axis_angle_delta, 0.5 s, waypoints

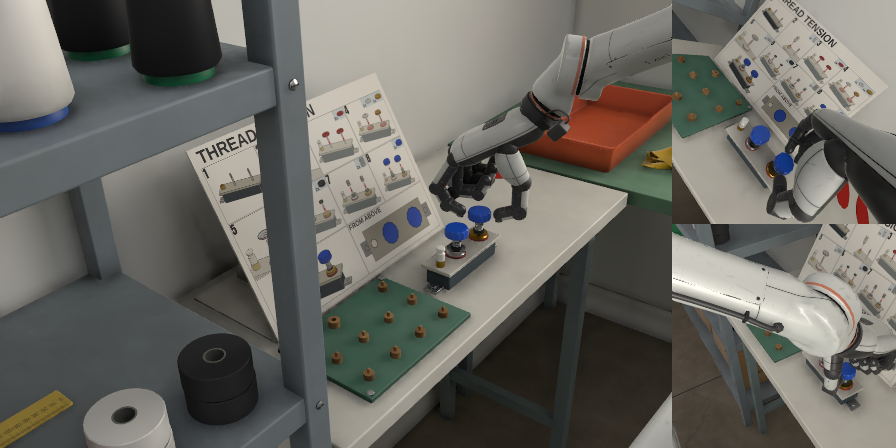R 543 -85 68, 0 -1 -100, 93 38 0, 25, tips 24 33 155, 24 99 156, 9 62 105, -14 57 94, -31 56 84. Base. Camera -41 831 656, 62 -62 -48, -72 -69 -5

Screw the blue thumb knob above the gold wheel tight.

position: 0.0 0.0 0.0; rotation: 0.66 -0.72 -0.19 0.1; gripper: 1.6; thumb: 0.0 0.8 -0.2; index: 0.1 -1.0 -0.2; middle: 0.0 0.0 -0.2; ring: 0.0 0.1 -0.1; little: 0.1 0.0 0.0
base: 0.0 0.0 0.0
